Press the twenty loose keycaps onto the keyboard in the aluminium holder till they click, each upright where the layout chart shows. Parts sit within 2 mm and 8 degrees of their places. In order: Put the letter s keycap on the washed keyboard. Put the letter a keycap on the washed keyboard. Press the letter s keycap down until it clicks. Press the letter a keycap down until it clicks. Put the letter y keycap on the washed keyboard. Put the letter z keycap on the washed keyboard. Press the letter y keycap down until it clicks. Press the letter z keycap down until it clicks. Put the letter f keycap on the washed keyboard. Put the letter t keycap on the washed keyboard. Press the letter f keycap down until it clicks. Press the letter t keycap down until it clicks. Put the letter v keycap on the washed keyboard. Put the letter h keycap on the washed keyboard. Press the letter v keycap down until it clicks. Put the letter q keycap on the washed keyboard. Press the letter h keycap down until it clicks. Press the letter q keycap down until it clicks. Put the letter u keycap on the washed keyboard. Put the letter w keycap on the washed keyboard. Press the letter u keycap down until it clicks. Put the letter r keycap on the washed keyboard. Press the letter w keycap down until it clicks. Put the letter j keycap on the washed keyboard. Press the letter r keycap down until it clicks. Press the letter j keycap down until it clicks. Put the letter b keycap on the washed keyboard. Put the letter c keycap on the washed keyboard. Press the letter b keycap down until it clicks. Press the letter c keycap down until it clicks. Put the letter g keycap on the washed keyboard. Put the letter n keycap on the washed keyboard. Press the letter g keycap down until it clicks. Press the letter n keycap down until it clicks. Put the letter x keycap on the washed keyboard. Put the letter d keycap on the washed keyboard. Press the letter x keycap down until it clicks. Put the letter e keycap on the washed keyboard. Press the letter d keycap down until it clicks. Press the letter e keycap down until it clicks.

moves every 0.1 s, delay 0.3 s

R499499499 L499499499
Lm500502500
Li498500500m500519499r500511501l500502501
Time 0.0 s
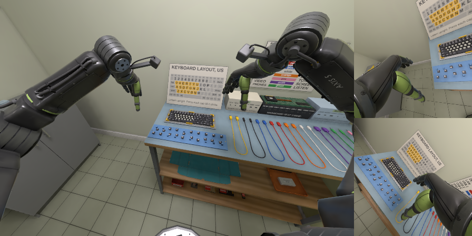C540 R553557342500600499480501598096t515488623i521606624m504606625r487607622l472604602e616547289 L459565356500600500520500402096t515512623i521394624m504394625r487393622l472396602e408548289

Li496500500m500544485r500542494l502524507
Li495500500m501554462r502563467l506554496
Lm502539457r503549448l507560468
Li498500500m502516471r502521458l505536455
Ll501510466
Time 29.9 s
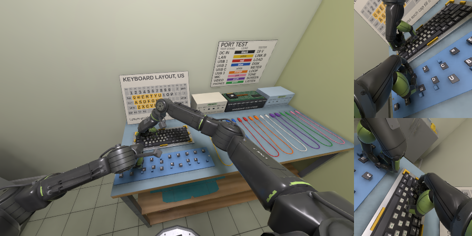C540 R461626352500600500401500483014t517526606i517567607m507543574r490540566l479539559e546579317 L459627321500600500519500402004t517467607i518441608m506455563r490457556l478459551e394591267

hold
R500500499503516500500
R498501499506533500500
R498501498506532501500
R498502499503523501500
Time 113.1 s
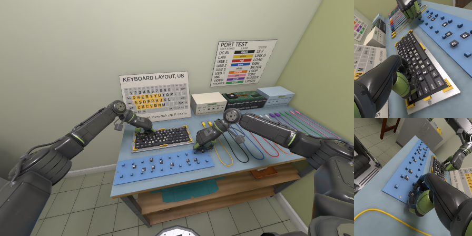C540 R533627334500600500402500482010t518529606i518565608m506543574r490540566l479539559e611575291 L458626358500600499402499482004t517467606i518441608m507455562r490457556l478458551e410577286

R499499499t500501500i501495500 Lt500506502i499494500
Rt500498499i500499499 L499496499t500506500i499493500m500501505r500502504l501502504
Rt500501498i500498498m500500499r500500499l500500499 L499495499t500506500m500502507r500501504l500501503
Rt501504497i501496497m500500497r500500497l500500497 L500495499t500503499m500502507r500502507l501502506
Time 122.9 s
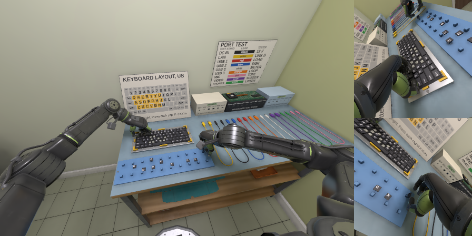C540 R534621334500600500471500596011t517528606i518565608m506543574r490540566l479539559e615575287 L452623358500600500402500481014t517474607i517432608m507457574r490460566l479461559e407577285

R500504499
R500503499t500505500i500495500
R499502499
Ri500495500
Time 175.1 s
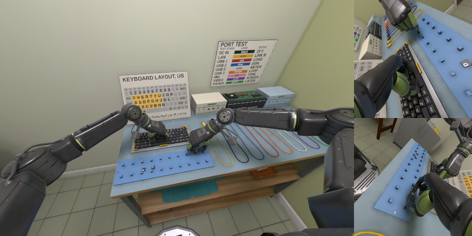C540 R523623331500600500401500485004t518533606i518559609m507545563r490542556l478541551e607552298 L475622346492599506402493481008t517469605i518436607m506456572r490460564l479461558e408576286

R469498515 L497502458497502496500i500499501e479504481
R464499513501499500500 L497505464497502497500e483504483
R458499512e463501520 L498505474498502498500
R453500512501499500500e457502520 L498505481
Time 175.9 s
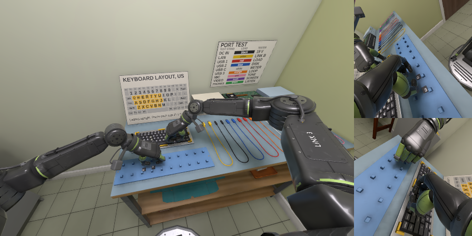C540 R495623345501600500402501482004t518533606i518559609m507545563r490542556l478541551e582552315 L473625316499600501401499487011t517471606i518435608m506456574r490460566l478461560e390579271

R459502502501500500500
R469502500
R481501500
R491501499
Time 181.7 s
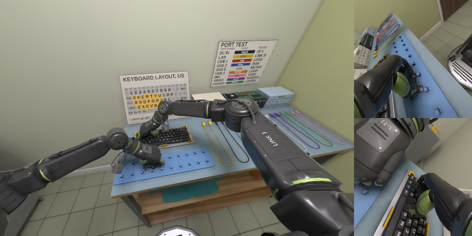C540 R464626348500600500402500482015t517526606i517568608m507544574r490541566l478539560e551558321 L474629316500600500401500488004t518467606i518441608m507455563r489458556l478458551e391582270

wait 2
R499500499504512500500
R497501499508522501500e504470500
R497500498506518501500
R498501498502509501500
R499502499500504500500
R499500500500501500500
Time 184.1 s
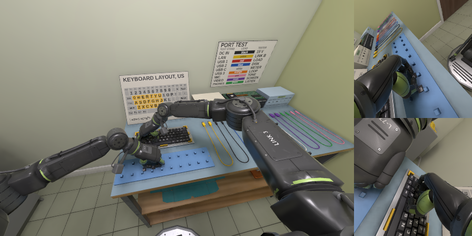C540 R464627348500600502401501484015t517526606i517568607m507544574r490541566l478539560e552558321 L474629316500600500401500488004t518467606i518441608m507455563r489458556l478458551e391582270

hold
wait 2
R498500499504512500500
R496501499507522501500e503471500
R497501498505518501500
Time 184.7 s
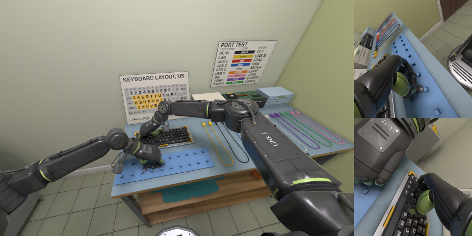C540 R464626348500600500402500482015t517526606i517568607m507544574r490541566l478539560e552559321 L474629316500600500401500488004t518467606i518441608m507455563r489458556l478458551e391582270

R499502498502510501500
R499502499
R499500500
R498499500
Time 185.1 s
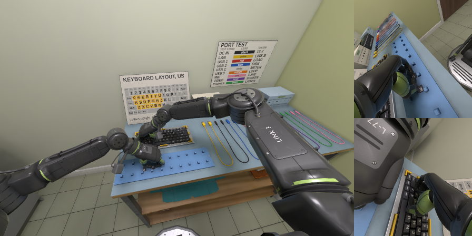C540 R463627348501600507400500505015t517526606i517568607m507544574r490541566l478539560e552550321 L474629316500600500401500488004t518467606i518441608m507455563r489458556l478458551e391582270

R498499499500498500500
R499499498500494500500
R501499498500490500500
R502499499500490500500
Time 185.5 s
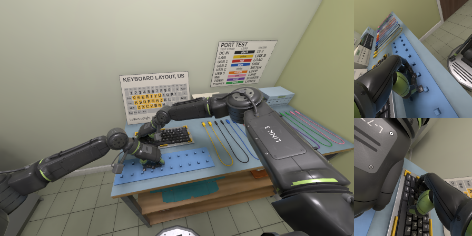C540 R462628348500600507400500507015t517526606i517568607m507544574r490541566l478539560e551549321 L474629316500600500401500488004t518467606i518441608m507455563r489458556l478458551e391582270

R501499499500493500500
R501499498500496500500
hold
R502498500
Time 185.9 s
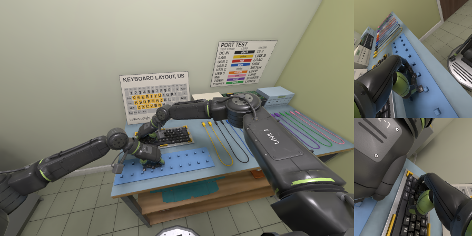C540 R462628347500600507400500494015t517526606i517568607m507544574r490541566l478539560e552554321 L474629316500600500401500488004t518467606i518441608m507455563r489458556l478458551e391582270

R504497500
R506496501497495499500
R507495501493490499500
R504496500494492500500
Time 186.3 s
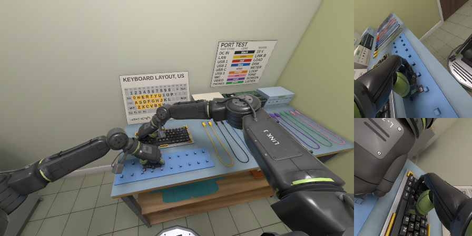C540 R462628347499600507400500492015t517526606i517568607m507544574r490541566l478539560e552555321 L474629316500600500401500488004t518467606i518441608m507455563r489458556l478458551e391582270

R501498499498497500500
hold
hold
hold
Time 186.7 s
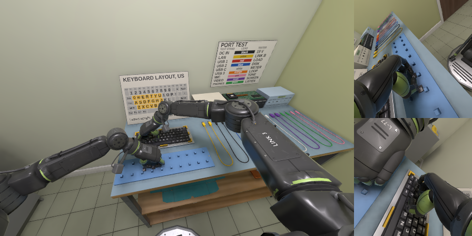C540 R464626348500600500402500482015t517526606i517568607m507544574r490541566l478539560e552559321 L474629316500600500401500488004t518467606i518441608m507455563r489458556l478458551e391582270

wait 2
R499499499504513500500
R497500499508524500500e503467500
R498501498506520501500
R499503498502511501500
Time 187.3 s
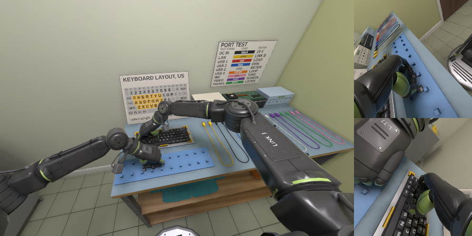C540 R464627348500600501401500484015t517526606i517568607m507544574r490541566l478539560e551559321 L474629316500600500401500488004t518467606i518441608m507455563r489458556l478458551e391582270

R499503499500505501500
R498500500
R498499500500499500500
R498499499500497500500
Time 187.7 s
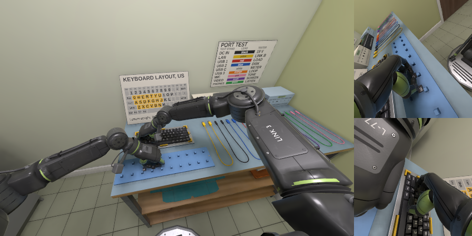C540 R463628348501600507400500510015t517526606i517568607m507544574r490541566l478539560e552548321 L474629316500600500401500488004t518467606i518441608m507455563r489458556l478458551e391582270

R499499498500493500500
R500499498500489500500
R501499499500489500500
R502499498500491500500
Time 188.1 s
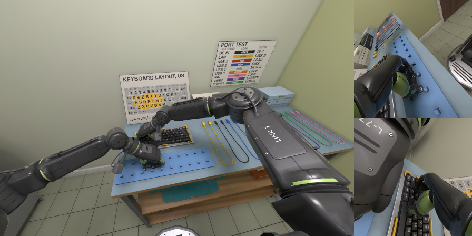C540 R462628348500600507400500507015t517526606i517568607m507544574r490541566l478539560e551549321 L474629316500600500401500488004t518467606i518441608m507455563r489458556l478458551e391582270

hold
hold
R502498500
R504497500499499500500
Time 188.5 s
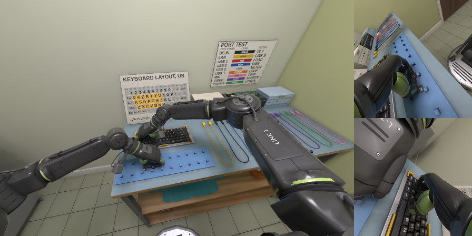C540 R462628347499600507400500492015t517526606i517568607m507544574r490541566l478539560e552555321 L474629316500600500401500488004t518467606i518441608m507455563r489458556l478458551e391582270

R506496501496494499500
R507495501494490499500
R504496500495493499500
hold
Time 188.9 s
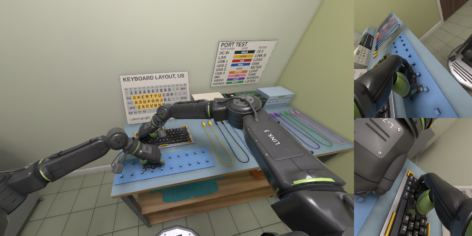C540 R463627347500600506400500490015t517526606i517568607m507544574r490541566l478539560e553555321 L474629316500600500401500488004t518467606i518441608m507455563r489458556l478458551e391582270

hold
hold
hold
hold
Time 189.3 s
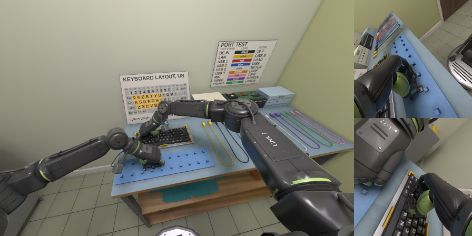C540 R464626348501600500402500482015t517526606i517568607m507544574r490541566l478539560e551559321 L474629316500600500401500488004t518467606i518441608m507455563r489458556l478458551e391582270

hold
R499499499502509501500e503492501
R497500500503517501500
R498502500502514501500
R499503500501507500500
R499503500500503500500
R498500499
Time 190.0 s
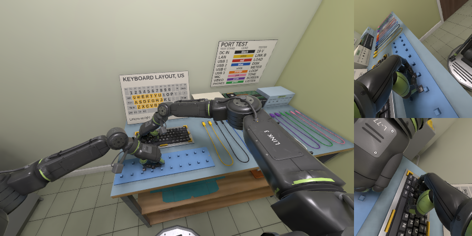C540 R463626348500600502400500495015t517526606i517568607m507544574r490541566l478539560e553555321 L474629316500600500401500488004t518467606i518441608m507455563r489458556l478458551e391581270

R498499499500498500500
R498499499500496500500
R499499498500495500500
R500499498500494500500e496503500
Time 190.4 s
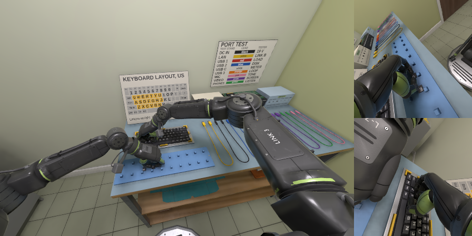C540 R462627348500600503400500502015t517526606i517568607m507544574r490541566l478539560e552554321 L474629316500600500401500488004t518467606i518441608m507455563r489458556l478458551e391581270

R501499499500495500500
R501499499500496500500
hold
R500499499500499500500
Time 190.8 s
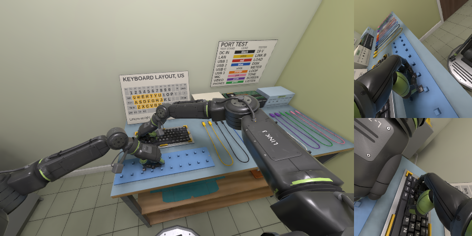C540 R462628348500600502400500494015t517526606i517568607m507544574r490541566l478539560e551556321 L474629316500600500401500488004t518467606i518441608m507455563r489458556l478458551e391582270

hold
R501499499
hold
hold
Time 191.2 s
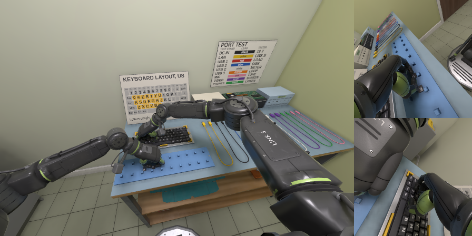C540 R462628348500600502400500490015t517526606i517568607m507544574r490541566l478539560e550557321 L474629316500600500401500488004t518467606i518441608m507455563r489458556l478458551e391582270

hold
hold
Lt499495497
hold
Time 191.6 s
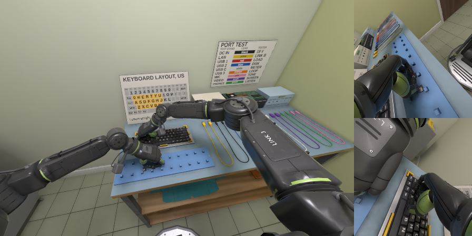C540 R462628348500600502400500490015t517526606i517568607m507544574r490541566l478539560e550557321 L474629316500600500401500488004t518467606i518441608m507455563r489458556l478458551e391582270

hold
hold
hold
hold
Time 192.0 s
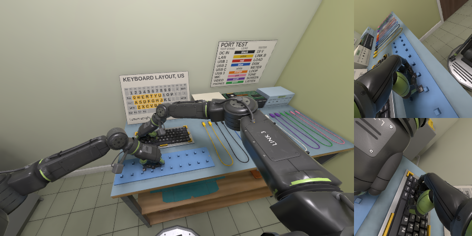C540 R462628348500600502400500490015t517526606i517568607m507544574r490541566l478539560e550557321 L474629316500600500401500488004t518467606i518441608m507455563r489458556l478458551e391582270

R501499499500497500500i500499500
R500499499500495500500
hold
hold
hold
